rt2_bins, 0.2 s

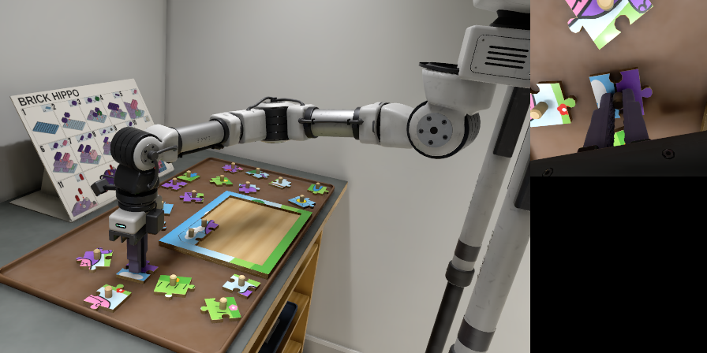R 708 274 29, 0 -1 -100, 18 -98 1, 11. Base. Camera 273 839 482, 32 -88 -35, -92 -37 10

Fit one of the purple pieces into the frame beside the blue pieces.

0 128 128 133 128 128 128 255 128 128 128
